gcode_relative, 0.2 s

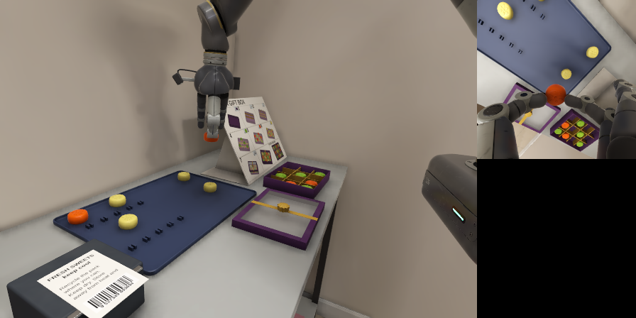R 632 -174 1010, 3 -3 -100, 46 -89 4, 29, tips 0 -29 158, 30 109 169, 0 24 160, -30 109 168. Base. Camera 328 464 1156, 32 -90 -29, -94 -35 6

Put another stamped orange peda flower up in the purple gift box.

G91 G1 X-44.8 Y-15.5 Z-0.1 A0.2 B0.0 C-0.7 S14.1
